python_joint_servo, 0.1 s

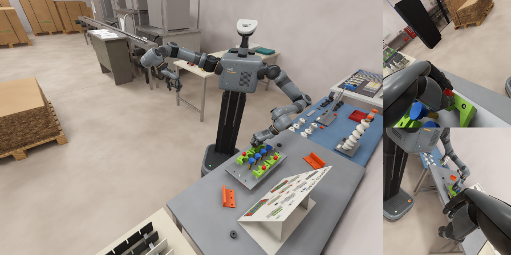R joints 77 105 -77 86 -36 94 85, 448 -379 411, 1 0 -100, -8 100 0, 30, tips 17 24 124, 26 70 125, 6 70 124, -13 41 66. L joints 16 57 -25 117 81 -66 -27, 489 181 123, -9 -5 -99, -41 91 -1, 12, tips 17 -30 124, 24 -58 125, 6 -60 124, -14 -43 56. Torso joints 734. Base. Camera 1416 -26 898, -77 -19 -61, -25 97 2
right.servo_j([1.349, 1.831, -1.343, 1.502, -0.634, 1.642, 1.486])
right.gripper.move(0.030)
right.move_thumb(0.017, 0.024, 0.124)
right.move_index(0.026, 0.070, 0.125)
right.move_middle(0.006, 0.070, 0.124)
right.move_ring(-0.013, 0.041, 0.066)
left.servo_j([0.276, 0.996, -0.435, 2.036, 1.406, -1.152, -0.465])
left.gripper.move(0.012)
left.move_thumb(0.017, -0.030, 0.124)
left.move_index(0.024, -0.058, 0.125)
left.move_middle(0.006, -0.060, 0.124)
left.move_ring(-0.014, -0.043, 0.056)
torso.move(0.734)
base.move(0.000, 0.000, 0.000)

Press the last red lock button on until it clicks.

right.servo_j([1.348, 1.831, -1.344, 1.502, -0.634, 1.641, 1.484])
right.move_thumb(0.017, 0.024, 0.123)
left.servo_j([0.281, 0.996, -0.434, 2.036, 1.407, -1.155, -0.465])
left.gripper.move(0.000)
left.move_thumb(0.017, -0.036, 0.123)
left.move_index(0.024, -0.055, 0.124)
left.move_middle(0.006, -0.058, 0.123)
left.move_ring(-0.013, -0.042, 0.057)
